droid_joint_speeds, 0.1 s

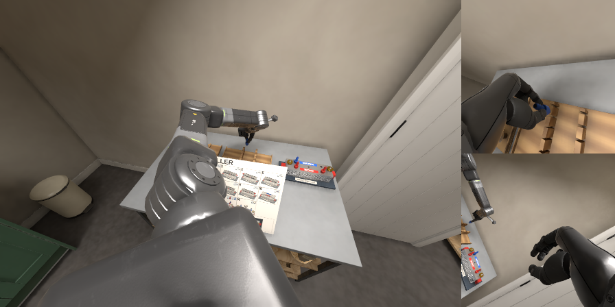R joints 100 43 -69 95 -52 46 133, 480 -29 582, 39 55 -74, -9 82 56, 14, tips 15 32 124, 24 61 126, 6 62 125, -10 40 66, -21 39 60. L joints 49 76 -68 75 47 -75 102, 381 675 131, -1 0 -100, 5 -100 0, 0, tips 15 -37 124, 16 -58 125, 7 -46 63, -10 -43 56, -22 -41 51. Torso joints 365. Base. Head 67 44. Camera 25 78 700, 27 66 -70, 92 -39 0

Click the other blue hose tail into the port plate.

[0.00, 0.00, 0.00, 0.00, 0.00, 0.00, 0.00, 0.86, 0.000, 0.000, 0.000, 0.000, 0.000, 0.000, 0.000, 0.000, 0.000, 0.000, 0.000, 0.000, 0.000, 0.000, 0.000, 0.26, -0.45, 0.10, -0.25, -0.24, 0.20, -0.75, 1.00, 0.005, -0.017, -0.006, 0.001, 0.015, -0.005, 0.000, 0.000, 0.000, 0.000, 0.000, 0.000, 0.000, 0.000, 0.000, 0.000, 0.000, 0.000, 0.00, 0.00, 0.00]
